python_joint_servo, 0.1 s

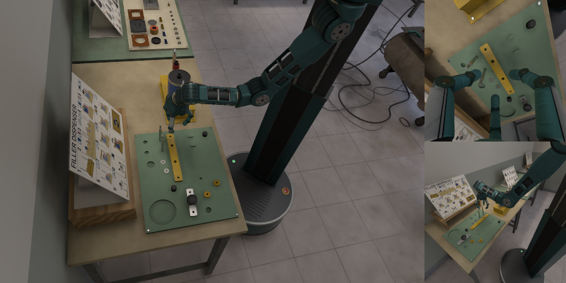R joints 46 25 76 -34 -80 -121, 370 -381 944, 0 0 -100, 25 97 1, 60, tips 0 -38 153, 33 19 152, -33 19 153. Torso joints 822. Base. Camera 1084 73 1974, -56 -22 -80, -51 85 13
arm.servo_j([0.795, 0.432, 1.326, -0.590, -1.388, -2.112])
arm.gripper.move(0.060)
arm.move_thumb(0.000, -0.038, 0.153)
arm.move_index(0.033, 0.019, 0.152)
arm.move_middle(-0.033, 0.019, 0.153)
torso.move(0.822)
base.move(0.000, 0.000, 0.000)

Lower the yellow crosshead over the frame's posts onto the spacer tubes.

arm.servo_j([0.710, 0.481, 1.176, -0.631, -1.362, -1.970])
arm.move_thumb(0.000, -0.038, 0.152)
arm.move_middle(-0.033, 0.019, 0.152)
